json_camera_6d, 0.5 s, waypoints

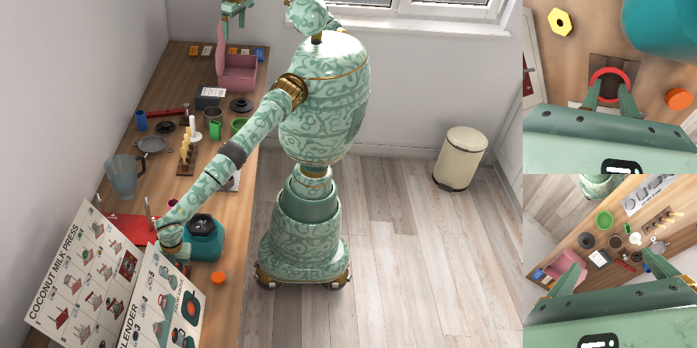R -109 -571 1829, -4 75 66, -48 57 -67, 110. L -282 316 1506, -4 75 66, 100 7 -3, 32. Base. Camera 1285, 4 -75 -66
{"right": {"position": [-0.109, -0.571, 1.829], "rotation": [0.878, 0.343, -0.334, -0.477, 0.571, -0.669], "gripper": 0.110}, "left": {"position": [-0.282, 0.316, 1.506], "rotation": [0.067, -0.654, 0.754, 0.997, 0.074, -0.025], "gripper": 0.032}, "base": [0.000, 0.000, 0.000]}

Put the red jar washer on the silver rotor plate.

{"right": {"position": [-0.109, -0.571, 1.830], "rotation": [0.878, 0.343, -0.334, -0.477, 0.570, -0.669], "gripper": 0.110}, "left": {"position": [-0.296, 0.199, 1.479], "rotation": [0.432, -0.585, 0.686, 0.901, 0.312, -0.302], "gripper": 0.034}, "base": [0.000, 0.000, 0.000]}
